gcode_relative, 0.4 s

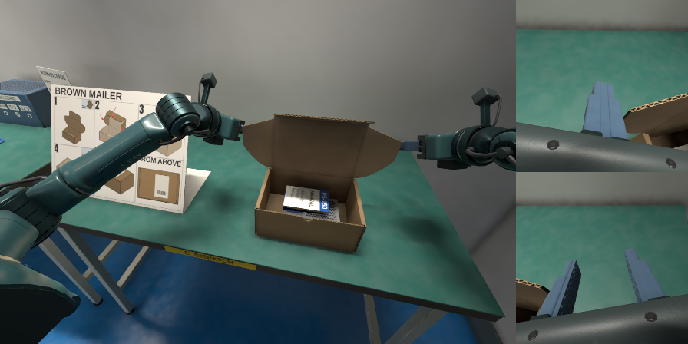R 669 -153 184, 78 39 -49, 46 -89 1, 50. L 605 259 183, 85 -18 -49, -22 -98 -1, 0. Base. Head 20 37. Camera 111 30 452, 75 27 -60, 34 -94 0

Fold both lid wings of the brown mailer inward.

T1 G91 G1 X-17.0 Y9.3 Z0.2 A-0.3 B0.7 C0.4 S50.2
T2 G91 G1 X-16.3 Y-11.9 Z-0.6 A-0.2 B0.4 C0.5 S0.2
